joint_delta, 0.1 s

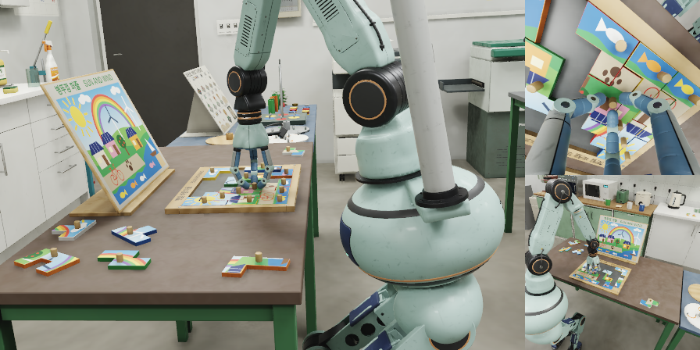R joints 32 13 136 16 23 -137, 253 -170 32, 0 2 -100, -2 100 2, 24, tips 0 -20 146, 17 10 146, -17 10 146. Torso joints 195. Base. Camera 96 1158 402, 10 -96 -26, -99 -9 -6

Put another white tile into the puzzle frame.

R499477496484527519501t500499500i500500500m500500500 B500500500
